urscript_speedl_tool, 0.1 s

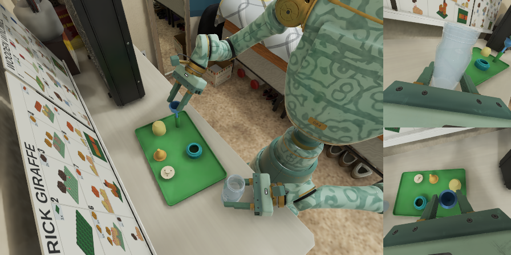R -61 556 504, -51 75 -42, -64 0 77, 44. L 104 643 220, -97 21 11, 11 0 99, 56. Base. Camera 692, -1 81 59, 100 1 0

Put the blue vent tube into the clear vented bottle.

speedl(in_tool([0.026, -0.001, -0.030, 0.00, 0.00, 0.00]), a=5) # right
rq_move(157) # right
speedl(in_tool([-0.002, 0.000, -0.005, 0.00, 0.00, 0.00]), a=5) # left
rq_move(148) # left
set_base([0.000, 0.000, 0.00])
